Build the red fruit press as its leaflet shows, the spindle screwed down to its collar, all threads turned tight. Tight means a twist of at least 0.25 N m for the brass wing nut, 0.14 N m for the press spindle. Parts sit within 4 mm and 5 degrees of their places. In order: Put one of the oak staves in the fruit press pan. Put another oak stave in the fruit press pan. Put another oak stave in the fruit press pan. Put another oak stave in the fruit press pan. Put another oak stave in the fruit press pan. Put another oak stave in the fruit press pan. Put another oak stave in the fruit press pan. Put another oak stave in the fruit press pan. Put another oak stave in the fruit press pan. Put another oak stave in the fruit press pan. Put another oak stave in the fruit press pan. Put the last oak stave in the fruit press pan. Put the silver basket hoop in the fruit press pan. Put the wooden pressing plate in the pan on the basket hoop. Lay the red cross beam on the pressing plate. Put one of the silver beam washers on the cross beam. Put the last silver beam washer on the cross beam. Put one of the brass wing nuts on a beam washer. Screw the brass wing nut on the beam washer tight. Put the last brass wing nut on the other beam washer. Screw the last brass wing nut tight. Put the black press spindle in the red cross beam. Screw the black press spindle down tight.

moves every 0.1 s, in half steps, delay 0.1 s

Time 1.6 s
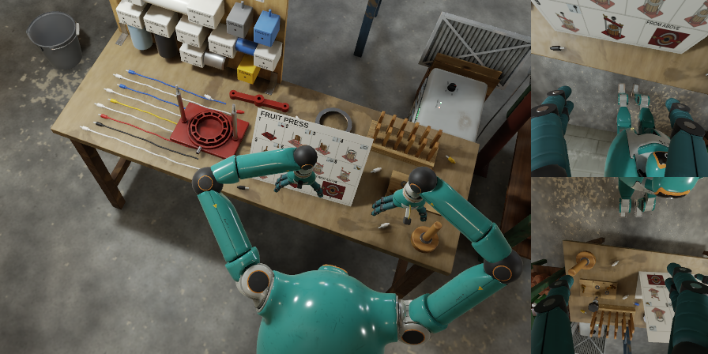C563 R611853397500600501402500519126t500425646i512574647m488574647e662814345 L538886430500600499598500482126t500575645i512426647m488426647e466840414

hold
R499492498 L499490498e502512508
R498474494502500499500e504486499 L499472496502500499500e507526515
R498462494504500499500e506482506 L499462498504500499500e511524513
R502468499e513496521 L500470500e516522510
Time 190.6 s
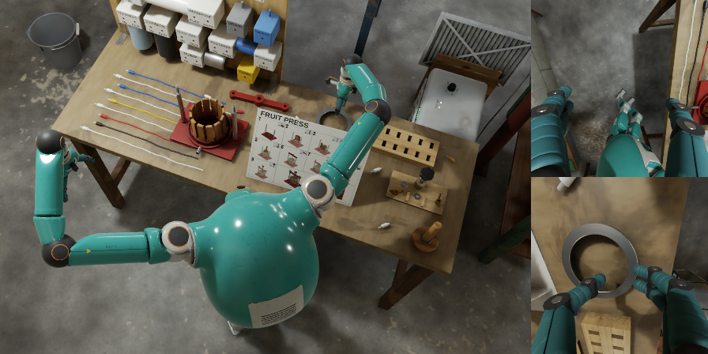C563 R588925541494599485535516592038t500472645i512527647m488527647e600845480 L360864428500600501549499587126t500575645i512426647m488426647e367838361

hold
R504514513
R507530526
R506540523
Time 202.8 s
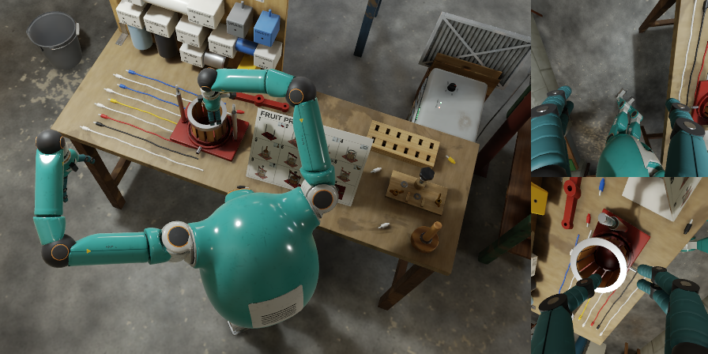C563 R466876504497599515522515404050t500466646i512533647m488533647e534805472 L360864428500600501549499587126t500575645i512426647m488426647e367838361

R592444509494454497500
R598452510496454497500
R601464513496452497500
R603474514496452497500
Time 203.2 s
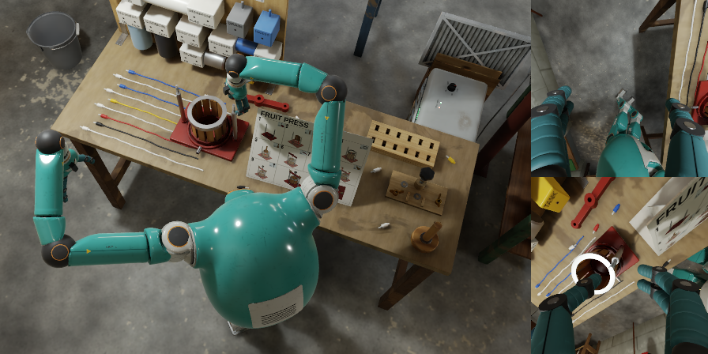C563 R490864507494599510559512420050t500466646i512533647m488533646e562804472 L360864427500600501549499587126t500575645i512426647m488426647e367838361

R605486514496452497500e595522494
R605498516496452497500e591528491
R605506516496452497500e585534490
R605514514496454497500e581540489
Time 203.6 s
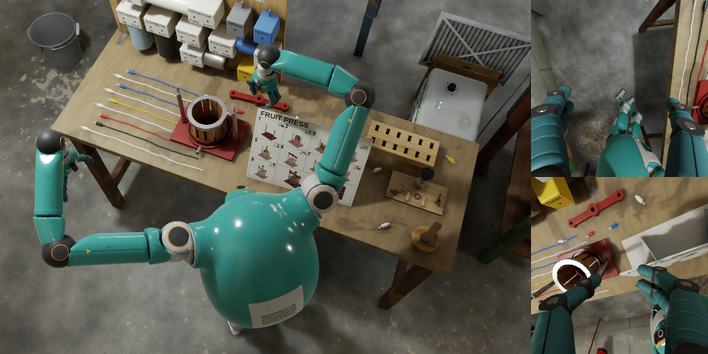C563 R510862510492600506581510442050t500466646i512533647m488533646e578808471 L360864427500600501549499587126t500575645i512426647m488426647e367837360

R606516510498452498500e578542484
R604518508498452498500e573542479
R605520504499452496500e570544475
R604520501499452496500e566544472
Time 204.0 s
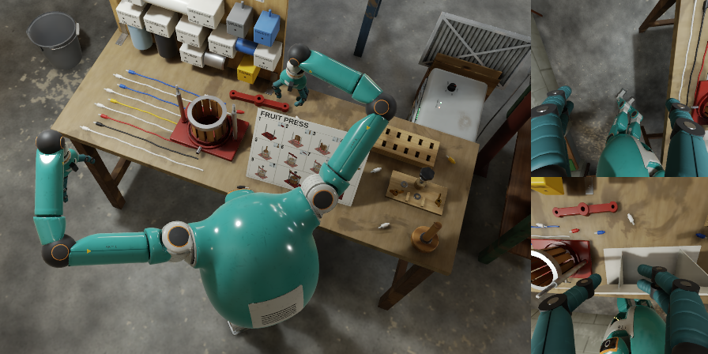C563 R537867512493600502597507479050t500466646i512533647m488533646e600820466 L360864428500600501549499587126t500575645i512426647m488426647e367838361

R604518497501452496500e563544467
R605518494501454496500
R606518490499454496500
R606516490499452496500
